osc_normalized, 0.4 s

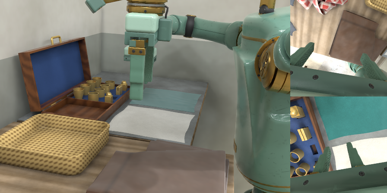R 495 -251 101, -1 -10 -99, -99 10 0, 38. L 396 386 259, 0 0 -100, 0 -100 0, 110. Base. Camera 317 954 411, 12 -95 -29, -99 -14 5

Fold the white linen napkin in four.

[-0.328, 0.195, 0.016, 0.113, -0.004, -0.004, 0.26, 0.000, 0.000, 0.000, 0.000, 0.000, 0.000, -1.00, 0.000, 0.000, 0.000]
